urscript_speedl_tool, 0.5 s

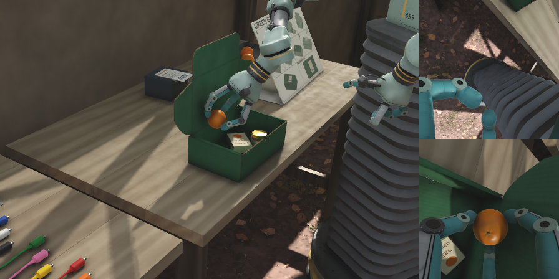R 52 629 1284, -60 79 -10, -63 -39 67, 45, tips 0 -29 146, 28 16 146, -27 16 146. L 447 587 1232, -24 91 33, -54 -41 73, 84, tips 0 112 126, 16 -9 108, -16 -10 108. Base. Camera 1539, 2 48 88, 100 -5 0

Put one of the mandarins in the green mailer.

speedl(in_tool([-0.066, -0.037, 0.126, 0.00, 0.00, -0.02]), a=5) # right
rq_move(200) # right
set_thumb([0.000, 0.000, 0.000]) # right
set_index([0.000, 0.000, 0.000]) # right
set_middle([0.000, 0.000, 0.000]) # right
speedl(in_tool([0.000, 0.000, 0.000, 0.00, 0.00, 0.00]), a=5) # left
rq_move(104) # left
set_thumb([0.000, 0.000, 0.000]) # left
set_index([0.000, 0.000, 0.000]) # left
set_middle([0.000, 0.000, 0.000]) # left
set_base([0.000, 0.000, 0.000])
